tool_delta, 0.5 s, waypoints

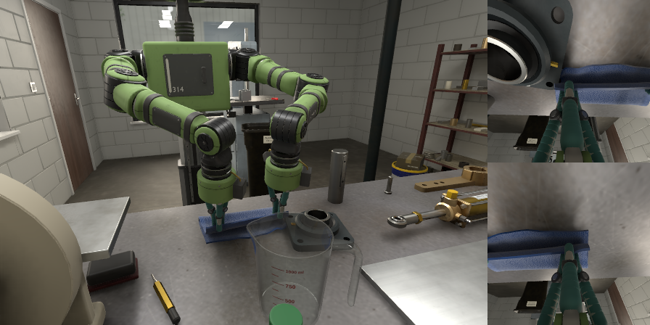R -69 337 536, -5 98 18, -73 9 -68, 5. L 80 329 574, -4 98 18, -73 10 -68, 5. Camera 372, -1 32 95, 100 3 0

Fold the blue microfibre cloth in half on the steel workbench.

R505503500499502500495 L504502499499502500496
